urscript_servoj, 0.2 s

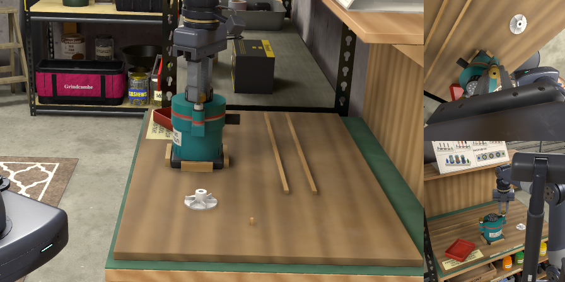R joints -40 20 71 0 89 -143, 390 274 173, 0 -1 -100, 5 -100 1, 24. Torso joints 405. Camera 1040 -715 525, -50 79 -35, 84 54 3
servoj([-0.6936, 0.3414, 1.2471, -0.0051, 1.5590, -2.4973])
rq_move(199)
set_torso([0.405])

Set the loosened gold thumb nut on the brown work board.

servoj([-0.6918, 0.3468, 1.2362, -0.0031, 1.5716, -2.7523])
rq_move(222)
